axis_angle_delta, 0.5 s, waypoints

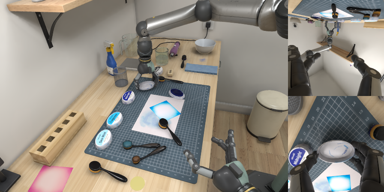R 388 -707 782, 1 0 -100, -100 3 -1, 92, tips 0 -56 145, 23 47 146, 0 54 146, -23 41 146. L 467 -150 902, 0 -100 0, 100 0 0, 83, tips 0 51 145, 23 -99 132, 0 -49 147, -23 -99 132. Camera 758 122 1393, -31 -73 -61, -90 43 -7

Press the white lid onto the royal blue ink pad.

right position: 2.7 15.5 6.4; rotation: -0.05 -0.25 0.97 34.6; gripper: 7.8; thumb: 0.0 1.9 0.0; index: 0.0 -1.3 0.0; middle: 0.0 -1.9 0.0; ring: 0.0 -0.3 0.0
left position: -0.1 0.1 0.0; rotation: -0.58 -0.81 0.02 0.1; gripper: 8.3; thumb: 0.0 0.0 0.0; index: 0.0 -0.4 -0.4; middle: 0.0 0.0 0.0; ring: 0.0 -0.4 -0.4
